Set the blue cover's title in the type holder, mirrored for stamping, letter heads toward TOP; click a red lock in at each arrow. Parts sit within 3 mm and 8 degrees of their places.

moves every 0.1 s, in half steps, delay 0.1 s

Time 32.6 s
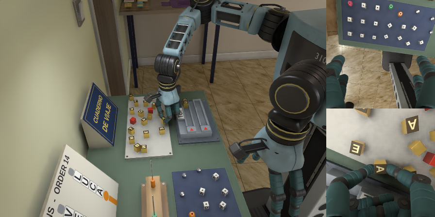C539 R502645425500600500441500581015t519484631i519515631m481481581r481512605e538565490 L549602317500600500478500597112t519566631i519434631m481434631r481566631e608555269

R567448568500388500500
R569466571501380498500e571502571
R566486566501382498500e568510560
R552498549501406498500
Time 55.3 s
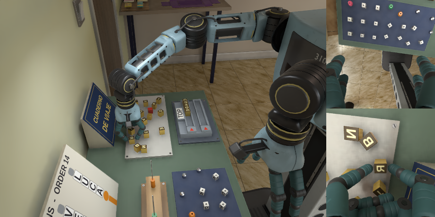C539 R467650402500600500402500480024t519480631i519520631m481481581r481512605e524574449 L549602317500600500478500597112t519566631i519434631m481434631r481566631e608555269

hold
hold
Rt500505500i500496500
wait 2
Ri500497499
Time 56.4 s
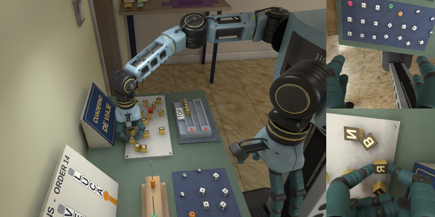C539 R468650402500600500402500480015t519484631i519516632m481481581r481512605e524574449 L549602317500600500478500597112t519566631i519434631m481434631r481566631e608555269

Rt500505499i500491497
hold
hold
R513488506500514500500
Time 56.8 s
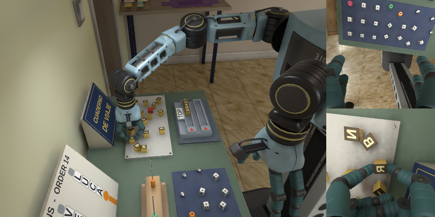C539 R468650402500600500402500480015t519484631i519515632m481481581r481512605e524574449 L549602317500600500478500597112t519566631i519434631m481434631r481566631e608555269

R526476512500532500500
R551456524500570500500
R576442531500604500500
R594440534500630500500e519436589
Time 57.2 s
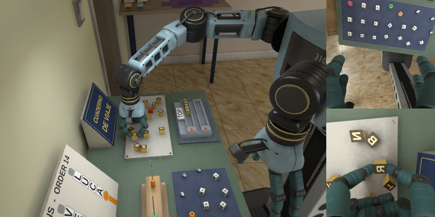C539 R475644404500600500401500515015t519484631i519515632m481481581r481512605e525568459 L549602317500600500478500597112t519566631i519434631m481434631r481566631e608555269

R601448532500640500500
R600466528500644500500
R597484525499644498500
R591494523499644498500e522476546
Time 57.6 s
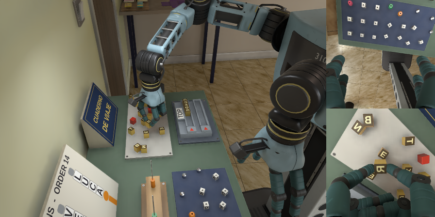C539 R491637409499600500446499584015t519484631i519515632m481481581r481512605e529559473 L549602317500600500478500597112t519566631i519434631m481434631r481566631e608555269

R587498522499644498500e521478540
R582498520501646498500e519478533
R579500522501646498500e519482529
R573500522501644498500
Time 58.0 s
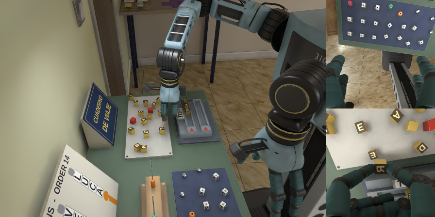C539 R506637413499600500529500596015t519484631i519515632m481481581r481512605e533555480 L549602317500600500478500597112t519566631i519434631m481434631r481566631e608555269

R568500523501644498500
R563500525501642498500
R558502528501636498500
R545504524500606500500
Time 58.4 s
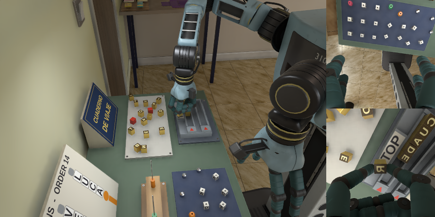C539 R517637417500600500591500541015t519484631i519515632m481481581r481512605e537554486 L549602317500600500478500597112t519566631i519434631m481434631r481566631e608555269

R530504517500572500500e512512524
R516502511500538500500e505516512
hold
R502500501501504498500
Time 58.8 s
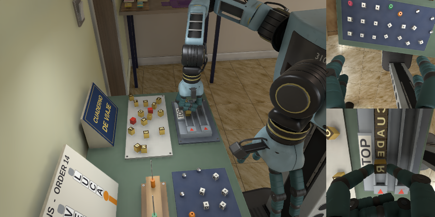C539 R521638419500600500600500509015t519484631i519515632m481481581r481512605e539556489 L549602317500600500478500597112t519566631i519434631m481434631r481566631e608555269

hold
hold
R502506501
R502512501
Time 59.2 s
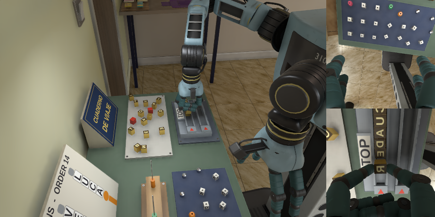C539 R521638419500600500600500509015t519484631i519515632m481481581r481512605e539556489 L549602317500600500478500597112t519566631i519434631m481434631r481566631e608555269

R504520501
R503524503
R501524502
R501520502
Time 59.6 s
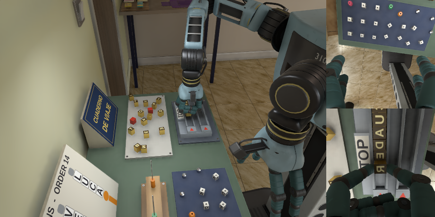C539 R521642419501600500600499509015t519484631i519515632m481481581r481512605e538558488 L549602317500600500478500597112t519566631i519434631m481434631r481566631e608555269

R501512502
hold
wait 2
Rt500494500i500504500
Rt500491500i500506500
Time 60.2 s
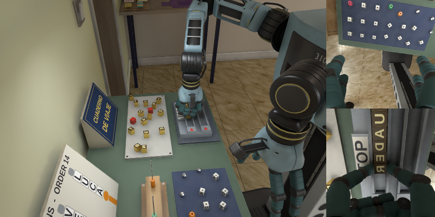C539 R521644420500600500600500509015t519484631i519515632m481481581r481512605e537559488 L549602317500600500478500597112t519566631i519434631m481434631r481566631e608555269

Rt500488499i500508500
Rt500496500i500504500
R502500501t500503500i500500499
Rt500506500
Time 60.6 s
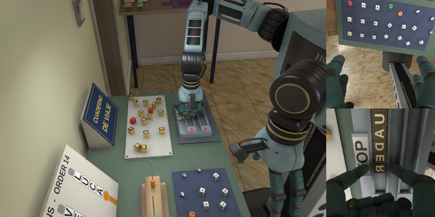C539 R521644420500600500600500509032t519474631i519522632m481481581r481512605e537559488 L549602317500600500478500597112t519566631i519434631m481434631r481566631e608555269

Rt500505500i500498500
hold
hold
hold
